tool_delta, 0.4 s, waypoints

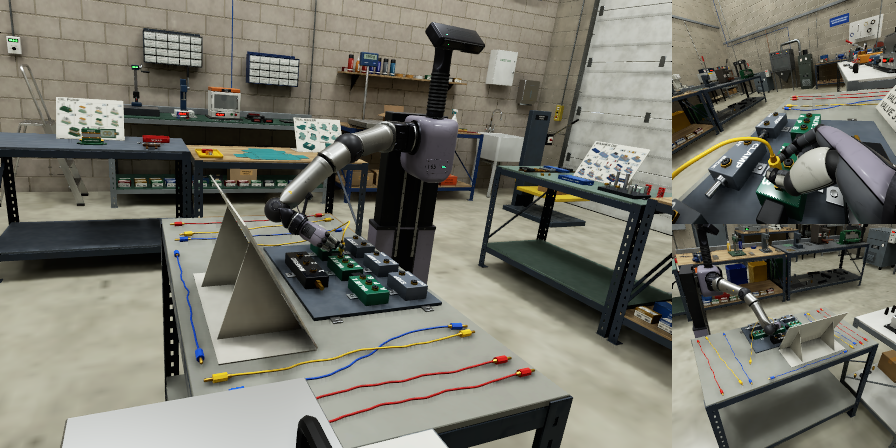R 46 424 1216, 80 51 32, 38 -1 -92, 3, tips 14 29 104, 13 52 105, 6 37 54, -8 36 48. Base. Camera 503, 2 29 96, 100 -8 0

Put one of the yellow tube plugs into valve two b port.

R498500501500469500498t499508497i501492498m500500500r500500500 B501500500
